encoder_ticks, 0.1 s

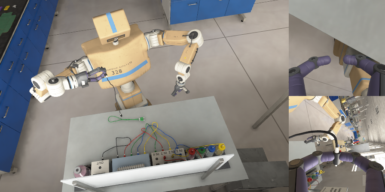R joints 117 51 -61 88 -55 62 115, 338 -147 670, -9 96 -25, 36 27 89, 6, tips 0 -12 129, 0 11 129. L joints 113 39 -126 111 -65 16 -98, 337 294 172, -13 -3 -99, 24 -97 0, 21, tips 0 19 130, 0 -19 131. Torso joints 566. Base. Camera 969 -184 1312, -53 18 -83, 44 89 -9
3378,2631,1352,3048,1427,2753,3361,6,0,-12,129,0,11,129,3337,2495,612,3312,1308,2234,931,21,0,19,130,0,-19,131,566,0,0,2048

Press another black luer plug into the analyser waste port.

3378,2631,1352,3048,1426,2753,3361,0,0,6,116,0,-17,109,3337,2495,612,3312,1308,2234,931,22,0,20,130,0,-19,131,566,0,0,2048
